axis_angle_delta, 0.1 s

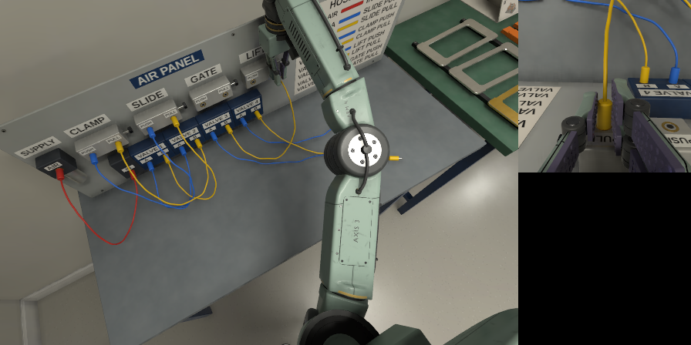R 822 -240 230, 4 -1 -100, -1 100 -1, 13. Base. Camera 337 38 753, 42 -15 -89, -48 -88 -8

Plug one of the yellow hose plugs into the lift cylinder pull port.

position: -0.2 0.0 0.0; rotation: 0.71 0.70 0.00 0.5; gripper: 2.8
base: 0.0 0.0 0.0
